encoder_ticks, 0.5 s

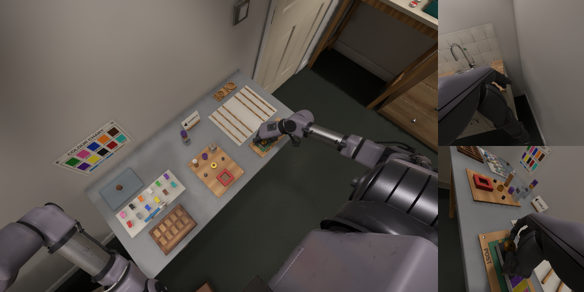R joints -26 46 97 76 -42 -56, 301 -438 32, 0 0 -100, 75 66 0, 12, tips 15 28 108, 23 65 110, 5 44 74, -11 40 66, -27 38 59. L joints 20 -1 105 -47 -100 85, 509 394 335, 40 14 -91, 12 -99 -10, 96, tips 15 12 123, 26 -105 124, 5 -106 125, -16 -106 122, -40 -102 103. Torso joints 730. Base. Camera 200 -40 887, 26 -26 -93, -71 -71 0
1748,2566,3147,2913,1574,1413,12,15,28,108,23,65,110,5,44,74,-11,40,66,-27,38,59,2274,2039,3239,1518,909,3020,96,15,12,123,26,-105,124,5,-106,125,-16,-106,122,-40,-102,103,730,0,0,2048

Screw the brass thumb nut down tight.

1680,2444,3201,2370,1701,2102,0,16,39,103,21,52,104,5,44,69,-11,40,61,-27,38,56,2274,2039,3239,1518,909,3020,96,15,12,123,26,-105,124,5,-106,125,-16,-106,122,-40,-102,103,730,0,0,2048
